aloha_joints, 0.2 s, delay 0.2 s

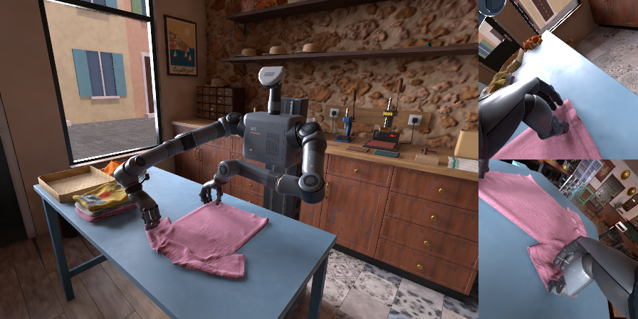R joints 62 40 -51 53 107 -77 -78, 665 -185 19, 1 2 -100, -5 100 2, 33, tips 17 22 123, 26 71 125, 6 71 125, -15 71 121. L joints 51 34 -73 123 53 -57 7, 364 -123 18, 0 0 -100, -4 100 0, 33, tips 17 -22 124, 26 -71 124, 6 -71 124, -15 -71 121. Torso joints 596. Base. Camera 1138 623 562, -76 -58 -30, -61 79 2
[0.889, 0.600, -1.279, 2.142, 0.932, -1.001, 0.120, 0.34, 0.017, -0.022, 0.124, 0.026, -0.071, 0.124, 0.006, -0.071, 0.124, -0.015, -0.071, 0.121, 1.089, 0.695, -0.898, 0.924, 1.863, -1.348, -1.356, 0.34, 0.017, 0.022, 0.123, 0.026, 0.071, 0.125, 0.006, 0.071, 0.125, -0.015, 0.071, 0.121, 0.596, 0.000, 0.000, 0.000]

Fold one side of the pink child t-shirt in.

[0.886, 0.602, -1.279, 2.141, 0.932, -0.998, 0.117, 0.32, 0.017, -0.024, 0.124, 0.026, -0.070, 0.124, 0.006, -0.070, 0.124, -0.015, -0.070, 0.121, 1.089, 0.685, -0.899, 0.908, 1.861, -1.348, -1.365, 0.32, 0.016, 0.024, 0.124, 0.026, 0.070, 0.125, 0.006, 0.070, 0.125, -0.015, 0.070, 0.121, 0.595, 0.000, 0.000, 0.000]
